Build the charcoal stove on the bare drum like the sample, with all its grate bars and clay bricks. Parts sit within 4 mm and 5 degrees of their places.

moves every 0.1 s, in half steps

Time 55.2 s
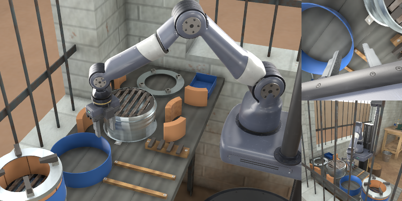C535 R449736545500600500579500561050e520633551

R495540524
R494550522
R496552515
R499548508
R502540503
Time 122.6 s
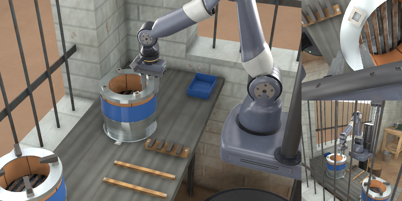C535 R489718582500600501407500538035e555610565

R501500502501500502510
R501500502501500502509
hold
hold
hold
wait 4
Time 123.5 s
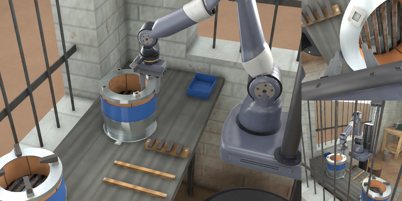C535 R489718582499600501407499538044e556610565

hold
R503476500
R505454494
R523454464
R542474432499500498500
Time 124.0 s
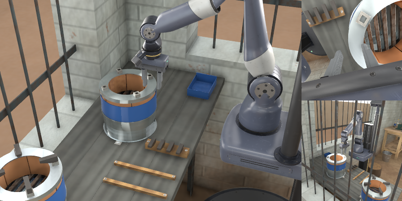C535 R492710577499600501407499538044e561608562

R552514415
R553556412497500500496
R547590422
R540606436
R534608448
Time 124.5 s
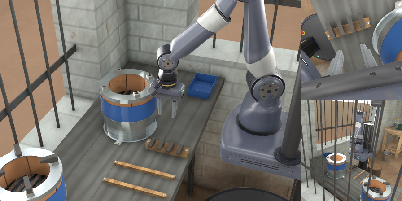C535 R504731556500600500407500538040e561607557

R528598457
R519574472
R511548485
R505522496
R503506500
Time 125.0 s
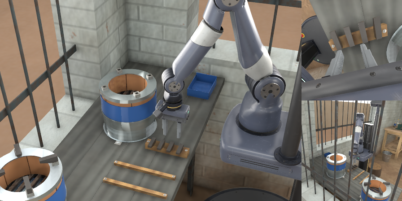C535 R508746550500600500407500538040e548613553

hold
R500498500500498500500
R500502500500498500484
R497516492
R494532485
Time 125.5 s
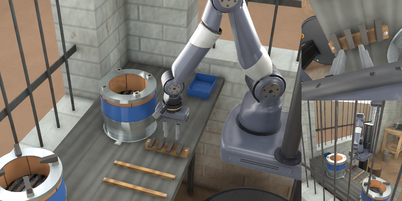C535 R507748549500600500407500537027e546614553

R495542486499498498500
R497542492
R499536498500500500500
R503526500
R503514500
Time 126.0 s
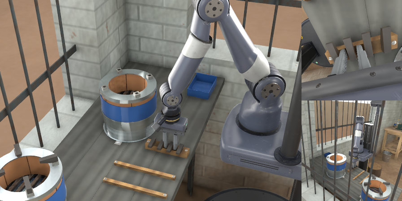C535 R506758547501600500407501536024e536620551

hold
hold
R501498502500500500476
hold
hold
hold
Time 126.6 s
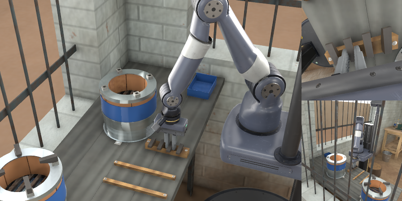C535 R506758547501600500407501536013e535620550

hold
hold
R501482502
R500462503
R497438510500504500500
R492418523500510500500
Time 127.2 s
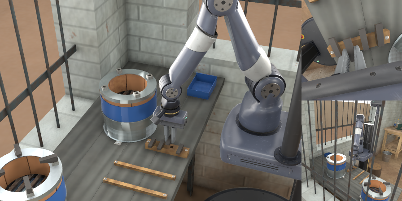C535 R506748549501600500408501538013e542616552

R485402541500518500500
R480394554500524500500
R477392564500528500500
R474396570501530502500
R472402577501534502500
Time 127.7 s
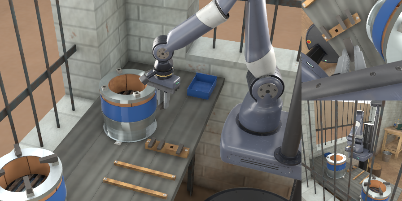C535 R500719565500600499420500560013e563607558

R468410582500536500500
R464426593500540500500
R461442603502544499500
R462464604503546500500
R465486595501542502500
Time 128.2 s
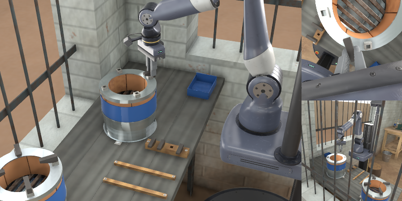C535 R490703591500600500450500587013e562607565

R476504566501530502500
R485514538501518502500
R495512516
hold
hold
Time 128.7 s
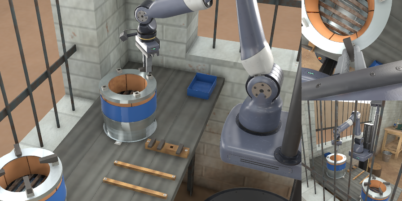C535 R487705599499600500461499592013e557610569

hold
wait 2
R502500499499500498500
R500502497500500497500
R499506498500500497500
R500508500
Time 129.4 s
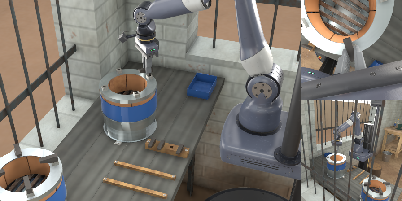C535 R487706599501600500461500592013e556610569

R503510500
R503510500
R503510500
R501510502
R501510502
